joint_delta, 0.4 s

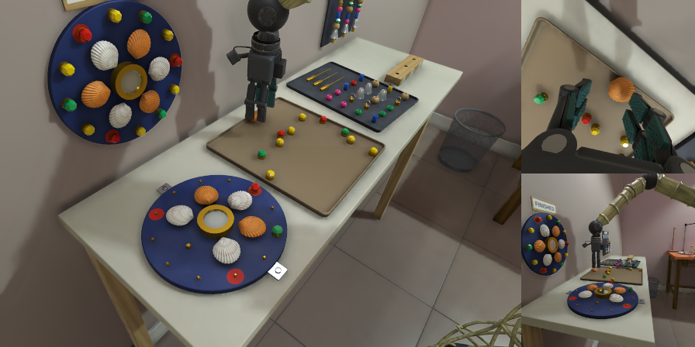R joints 124 18 15 83 -31 -46 15, 862 -282 60, 0 1 -100, 3 -100 -1, 62. Torso joints 627. Base. Camera 630 418 523, 21 -70 -69, -93 -35 6

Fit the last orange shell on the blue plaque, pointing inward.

R499478453497564524653500 B500500500
